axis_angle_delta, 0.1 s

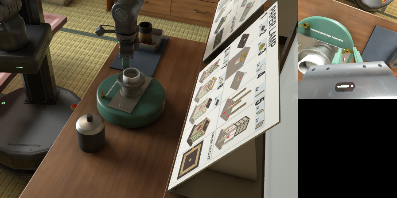R 314 514 100, 0 0 -100, -99 -11 0, 33. Camera 1293 582 849, -74 2 -68, -2 100 5

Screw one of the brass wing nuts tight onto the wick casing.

position: 0.5 3.8 -0.1; rotation: 0.76 0.09 0.64 0.1; gripper: 2.4
